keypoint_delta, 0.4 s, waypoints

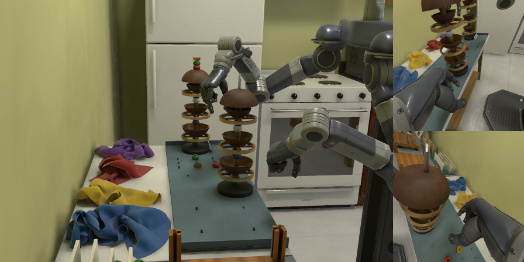R 79 334 1418, 15 98 -15, -73 1 -68, 35, tips 15 11 125, 15 78 126, 6 44 74, -10 40 66, -22 39 60. L 270 461 1166, 26 91 34, 79 0 -62, 19, tips 15 -23 125, 16 -71 125, 6 -43 74, -10 -40 66, -22 -39 60. Base. Camera 601, 0 28 96, 100 -1 0

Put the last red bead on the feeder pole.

R500578555489501488495500507t500508499i500493499m500500500r500500500l500500500 L500500500497500503504500498t500500500i500500500m500500500r500500500l500500500
